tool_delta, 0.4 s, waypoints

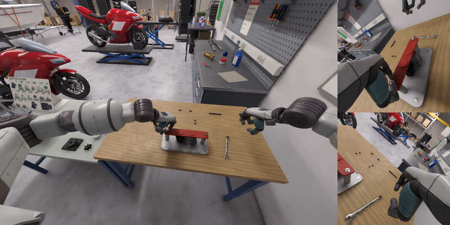R 426 493 387, 1 100 0, -14 0 99, 13, tips 24 34 133, 26 82 136, 8 54 93. L -11 557 418, -2 100 1, -75 -1 -66, 5, tips 24 -40 133, 27 -77 136, 8 -54 93. Base. Camera 671, 0 70 72, 100 0 0

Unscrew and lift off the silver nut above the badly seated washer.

R500500500500500500501t500500500i501501500m500500500 L500498499502502568501t500500500i499499500m500500500 B500500500
